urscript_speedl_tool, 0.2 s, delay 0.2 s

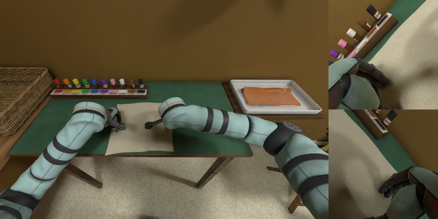R 9 458 327, 0 100 1, -7 -1 100, 45, tips 13 9 104, 17 66 105, 3 69 106. L -195 458 314, 0 100 2, 7 2 -100, 45, tips 13 -10 105, 18 -66 106, 3 -69 106. Base. Head 0 34. Camera 471, 0 76 65, 100 0 0

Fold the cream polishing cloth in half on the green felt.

speedl(in_tool([0.000, 0.000, 0.000, 0.00, 0.00, 0.00]), a=5) # right
rq_move(127) # right
set_thumb([0.000, -0.015, 0.000]) # right
set_index([0.000, -0.011, 0.005]) # right
set_middle([0.000, 0.000, 0.000]) # right
speedl(in_tool([0.000, 0.000, 0.000, 0.00, 0.00, 0.00]), a=5) # left
rq_move(173) # left
set_thumb([0.000, 0.000, 0.000]) # left
set_index([0.000, 0.013, 0.000]) # left
set_middle([0.000, 0.000, 0.000]) # left
set_base([0.000, 0.000, 0.00])
set_head([0.00, 0.00])
